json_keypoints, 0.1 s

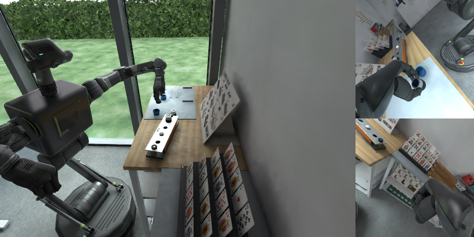R 343 -306 167, 0 0 -100, 94 33 0, 0, tips 21 44 80, 17 48 125, 6 43 74, -10 40 66, -22 39 59. L 333 488 94, 0 0 -100, -27 96 0, 24, tips 15 -25 124, 24 -64 126, 6 -65 125, -10 -41 57, -22 -41 51. Base. Camera 837 -506 654, -29 78 -55, 94 33 -3
{"right": {"points": [343.2, -306.6, 287.1, 333.3, -309.7, 167.1, 352.2, -303.1, 167.1], "thumb": [21.2, 44.0, 80.3], "index": [17.2, 47.9, 124.5], "middle": [6.1, 43.2, 74.3], "ring": [-10.1, 40.0, 65.9], "little": [-22.1, 39.0, 59.4]}, "left": {"points": [332.4, 488.0, 214.5, 326.6, 509.5, 94.5, 338.5, 466.7, 94.5], "thumb": [14.9, -25.4, 124.4], "index": [23.9, -64.3, 125.7], "middle": [6.5, -65.5, 125.3], "ring": [-10.1, -41.2, 56.7], "little": [-21.6, -41.2, 51.2]}, "base": [0.0, 0.0, 0.000]}

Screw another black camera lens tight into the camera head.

{"right": {"points": [343.1, -306.4, 287.2, 333.3, -309.5, 167.2, 352.2, -302.9, 167.2], "thumb": [21.0, 44.3, 80.2], "index": [17.0, 47.9, 124.9], "middle": [6.0, 43.0, 74.5], "ring": [-10.0, 39.9, 66.3], "little": [-22.2, 38.6, 59.4]}, "left": {"points": [332.2, 488.7, 214.7, 328.4, 502.9, 94.7, 336.2, 474.5, 94.7], "thumb": [17.9, -47.4, 118.3], "index": [21.9, -53.3, 122.7], "middle": [5.7, -55.5, 121.4], "ring": [-10.0, -43.0, 55.8], "little": [-21.1, -40.6, 51.4]}, "base": [0.0, -0.1, 0.000]}
